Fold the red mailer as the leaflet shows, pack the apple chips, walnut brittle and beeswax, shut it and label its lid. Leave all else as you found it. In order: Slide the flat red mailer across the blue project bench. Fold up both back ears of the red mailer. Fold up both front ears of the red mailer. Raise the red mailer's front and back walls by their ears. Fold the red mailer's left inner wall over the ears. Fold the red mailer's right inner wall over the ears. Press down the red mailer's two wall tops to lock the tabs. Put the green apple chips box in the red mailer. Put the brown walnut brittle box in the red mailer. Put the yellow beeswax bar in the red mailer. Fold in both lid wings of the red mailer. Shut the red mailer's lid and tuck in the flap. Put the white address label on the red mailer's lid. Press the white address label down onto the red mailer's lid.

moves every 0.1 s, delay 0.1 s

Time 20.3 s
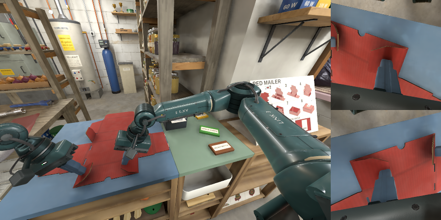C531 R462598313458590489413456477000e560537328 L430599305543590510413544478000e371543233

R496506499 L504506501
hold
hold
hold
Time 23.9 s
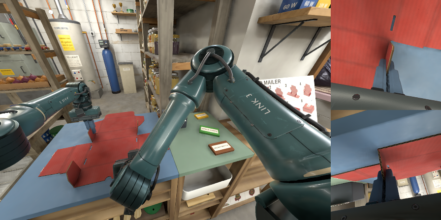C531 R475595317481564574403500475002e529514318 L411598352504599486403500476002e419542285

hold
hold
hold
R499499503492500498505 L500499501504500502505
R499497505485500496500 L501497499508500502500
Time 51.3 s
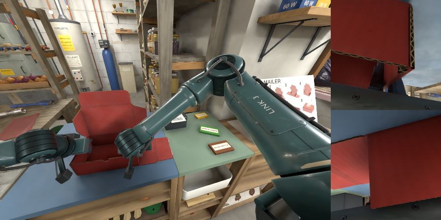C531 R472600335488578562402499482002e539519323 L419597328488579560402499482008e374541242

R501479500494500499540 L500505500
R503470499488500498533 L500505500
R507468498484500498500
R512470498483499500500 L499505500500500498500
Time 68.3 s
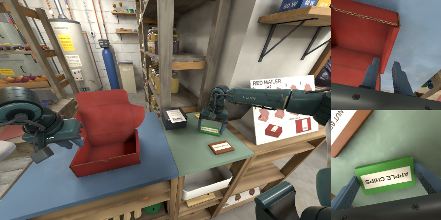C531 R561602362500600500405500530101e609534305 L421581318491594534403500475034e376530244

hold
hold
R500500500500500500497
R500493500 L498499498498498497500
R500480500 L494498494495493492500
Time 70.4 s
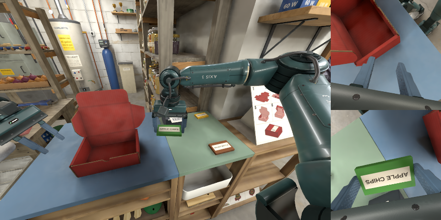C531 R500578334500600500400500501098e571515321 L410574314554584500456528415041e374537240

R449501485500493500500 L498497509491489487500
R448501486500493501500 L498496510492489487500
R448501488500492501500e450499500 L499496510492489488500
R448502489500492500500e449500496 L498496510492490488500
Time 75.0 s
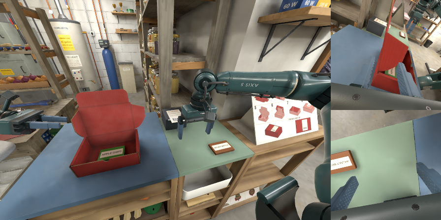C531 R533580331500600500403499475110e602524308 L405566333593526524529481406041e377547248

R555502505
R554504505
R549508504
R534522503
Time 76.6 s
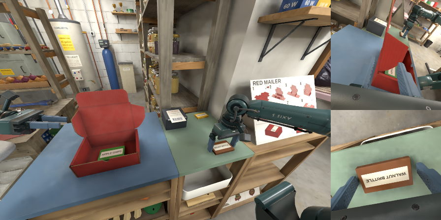C531 R564602334500600499403500474110e623543287 L405566333593526524530481406041e377547248

hold
R500500500501500500497
hold
hold
hold
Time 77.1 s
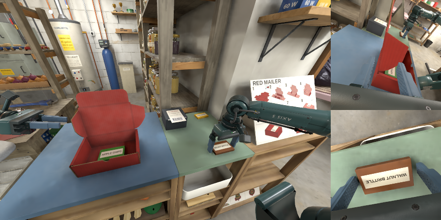C531 R564602334500600500403500474110e623543286 L405566333593526524530481406041e377547248

hold
hold
R500500500500500500497
hold
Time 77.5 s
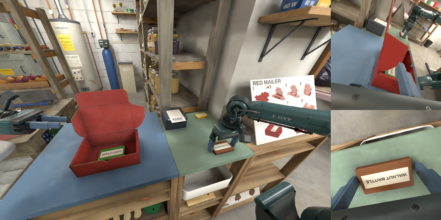C531 R564602334500600500403500474107e623543286 L405566333593526524529481406041e377547248

R500500500500500500497
hold
R500500500500500500497
hold
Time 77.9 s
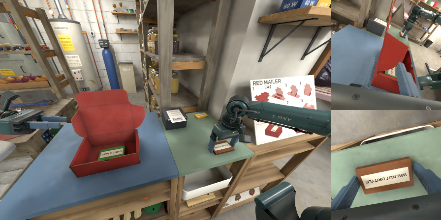C531 R564602334500600500403500474098e623543286 L405566333593526524529481406041e377547248

R500500500500500500497
hold
R500500500500500500497
hold
R500497500
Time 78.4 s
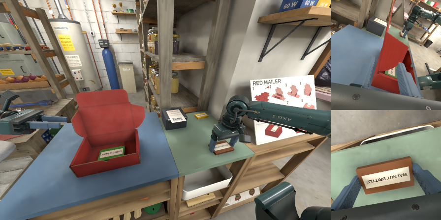C531 R564602334500600500403500474094e623543286 L405566333593526524529481406041e377547248

R500487500
R500474500
R499462500
R496457500
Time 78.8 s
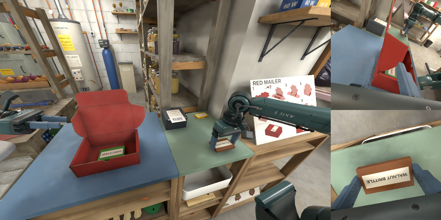C531 R564594334500600500403500474094e623542286 L405566333593526524529481406041e377547248

R485463498499500500500e492484512
R473474498e487478519
R461486498e481476525
R453496496e475477529
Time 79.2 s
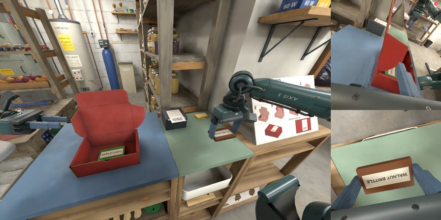C531 R556580333500600500403500474094e617534294 L405566333593526524530481406041e377548248

R449499495e470478531 L500500500
R448499496e467478530
R448499496e462479529
R448499496e459481527
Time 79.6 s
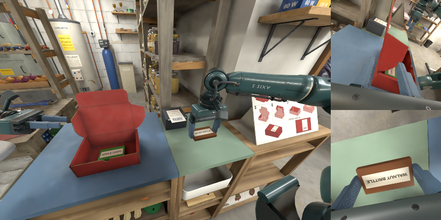C531 R536579332501600500403500474094e606526305 L405566333593526524529481406041e377547248

R448499496e457484524
R448499496e456486521
R448500496e453489519
R448501496e452492516
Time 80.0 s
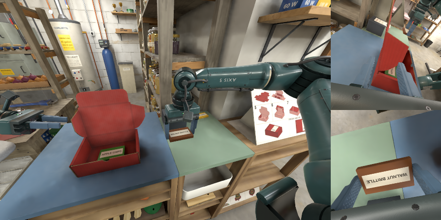C531 R513579330501600500403501474094e587518316 L405566333593526524530481406041e377547248

R449502496e452494512
R449502496500501501500
R449502496
R449503497
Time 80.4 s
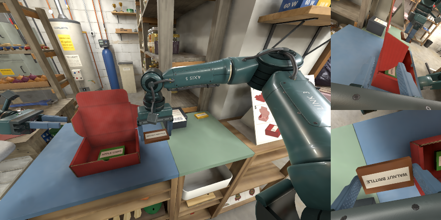C531 R487579328500600499403500475094e559515323 L405566333593526524530481406041e377547248

R449503497
R449502496e449502496
R449503496e449504493
R450504496e451506490
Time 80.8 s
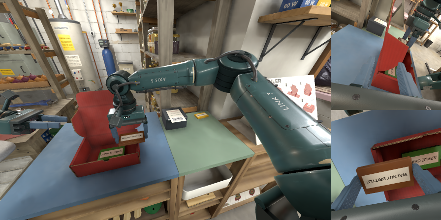C531 R464580326500600500403500475094e536517321 L405566333593526524530481406041e377547248

R457509497
R467516498
R481527500
R493534501
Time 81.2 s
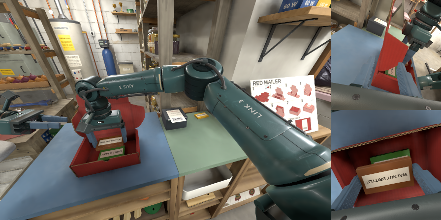C531 R448585324500600500403500475094e523521318 L405566333593526524530481406041e377547248

R499530501
R500521501
R500510500500500500500
hold
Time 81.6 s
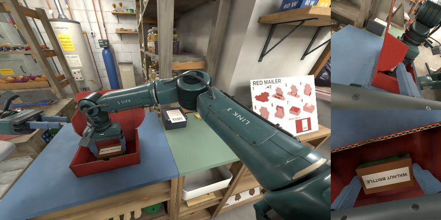C531 R446598325500600500403500475094e520528319 L405566333593526524530481406041e377547248

hold
hold
hold
R501500500
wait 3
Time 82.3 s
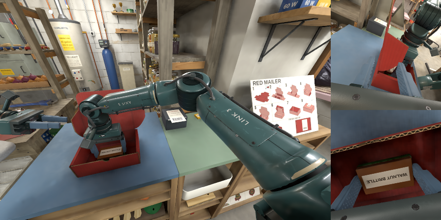C531 R446598325500600500403500475094e520528319 L405566333593526524529481406041e377547248

R500494500500500500513
R501486500
R501473500
R504463499500502500500
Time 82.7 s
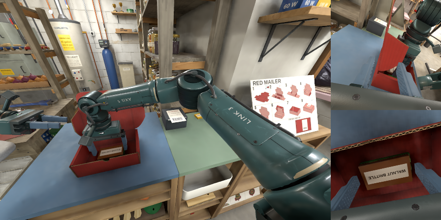C531 R446592325500600500403500475107e521525319 L405566333593526524529481406041e377547248

R517465497502506500500
R532476496503509499500
R543486497503513499500e540476504
R549493498504515499500
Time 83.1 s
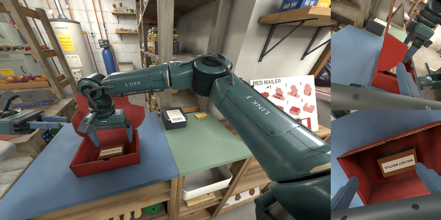C531 R456581323500600503401501485107e529518319 L405566333593526524529481406041e377547248

R552496503505516499500
R553498509504517499500
R552499512504517499500
R552500513504516499500e545492495
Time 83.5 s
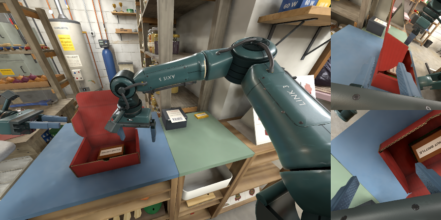C531 R479579326502600510401501511107e549510320 L405566333593526524529481406041e377547248

R551499516505516499500
R550499518505516499500
R546500523504517499500
R543500529504517499500e532503492
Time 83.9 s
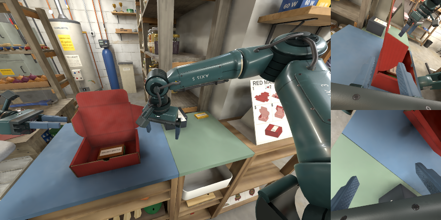C531 R504578335507598516408500538107e574509317 L405566333593526524529481406041e377547248

R539500534505516499500e526503493
R537500538505516499500e521506495
R536500541505516499500e516506496
R535501542505516499500
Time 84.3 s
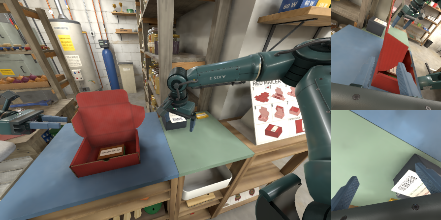C531 R521579351512597521420497560107e584511314 L405566333593526524530481406041e377547248

R534500541505517499500
R535500541505517499500
R535501541505516499500e508515503
R535501541505516499500e505514504
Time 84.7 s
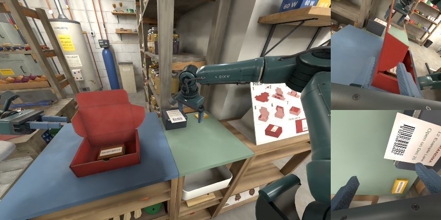C531 R535579367518595524436494576107e587514314 L405566333593526524530481406041e377548248

R535501541505516500500e500509504
R534500541505516500500e496506504
R535501541505516499500e492506506
R532500538505515499500e491509508
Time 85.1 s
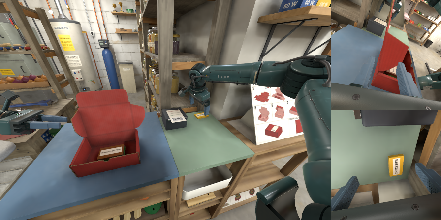C531 R551579385525594524457488589107e588519316 L405566333593526524530481406041e377547248

R519500523503509499500
hold
R499499501501500500500
hold
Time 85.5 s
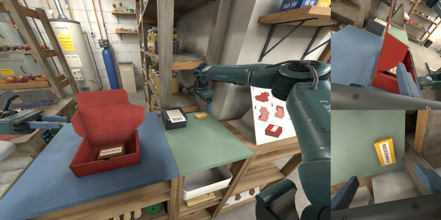C531 R558579393529593525467486593107e585521318 L405566333593526524530481406041e377547248

hold
hold
R499500500
R499501500
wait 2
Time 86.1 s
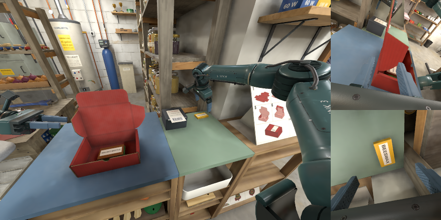C531 R557579393528593525467485593107e585521318 L405566333593526524529481406041e377547248

hold
R501511502498500499460
R503523505497501499460
R502528507496501499460
R500528507495500499463
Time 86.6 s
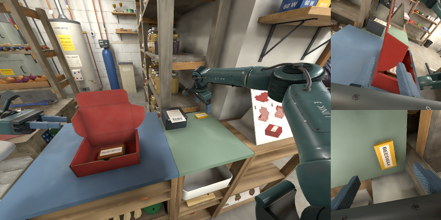C531 R558586395530593522468488594092e582525321 L405566333593526524529481406041e377547248

R498528506495500499500
R499527504496500499500
R500523503497500499500
R500518501497500499500
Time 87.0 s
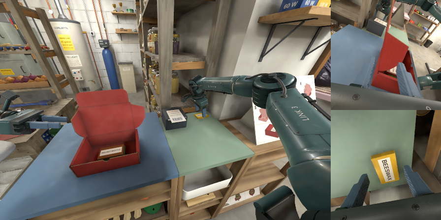C531 R558598397531594515467496594060e575532324 L405566333593526524530481406041e377547248

R499510500
hold
hold
hold
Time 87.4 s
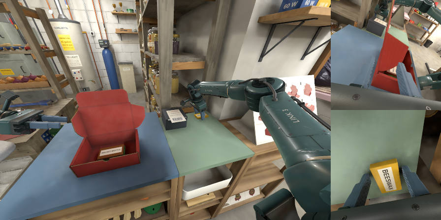C531 R558601397532594513467498595060e574533325 L405566333593526524530481406041e377547248

hold
hold
R501500501
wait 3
R500500500500500500497
R500500500500500500496
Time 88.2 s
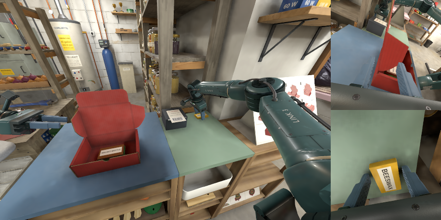C531 R558601397532594513467498595060e574533325 L405566333593526524529481406041e377547248

hold
R500500500500500500497
hold
R500500500500500500497
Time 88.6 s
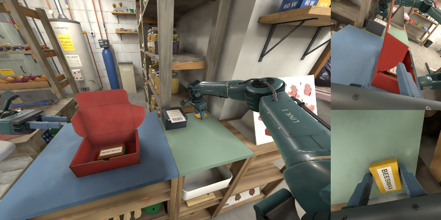C531 R558601397532594513467498595053e574533325 L405566333593526524529481406041e377547248

hold
R500500500500500500497
hold
R500500500500500500497
